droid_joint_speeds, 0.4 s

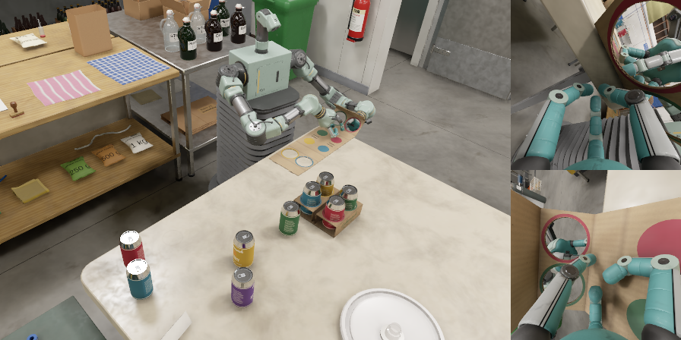R joints 73 15 -69 108 -139 76 -1, 499 138 930, 28 69 -67, -25 -62 -74, 15, tips 0 -8 151, 16 10 108, -17 9 108. L joints 22 40 -10 99 -92 83 -84, 493 176 881, 23 -95 -21, 5 -20 98, 10, tips 0 13 147, 11 -7 147, -11 -7 146. Torso joints 274. Base. Camera 1589 -1230 2012, -61 48 -63, 59 81 5

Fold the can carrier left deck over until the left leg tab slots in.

[0.02, -0.15, -0.04, -0.07, -0.09, 0.02, 0.08, 0.92, 0.000, 0.012, -0.006, 0.000, 0.000, 0.000, 0.000, 0.000, 0.000, 0.00, 0.00, 0.00, 0.00, 0.00, 0.00, 0.00, 0.93, 0.000, 0.000, 0.000, 0.000, 0.000, 0.000, 0.000, 0.000, 0.000, 0.000, 0.000, 0.000, 0.000]
